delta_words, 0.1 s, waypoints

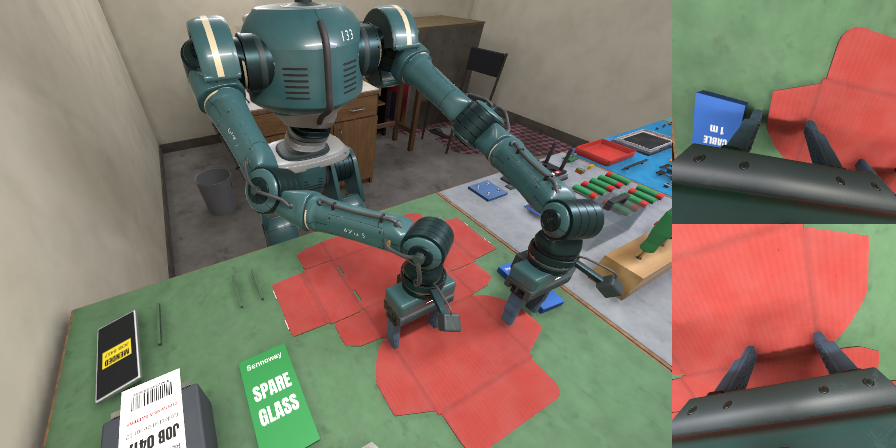R 139 512 302, 4 100 -8, -90 1 -44, 80. L 348 503 336, -3 99 -11, -90 -8 -43, 60. Base. Camera 1330, -1 64 77, 100 1 0

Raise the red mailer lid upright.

R down 9 tipaway 0 close 1 L down 11 near 1 tipaway 0 B501501500
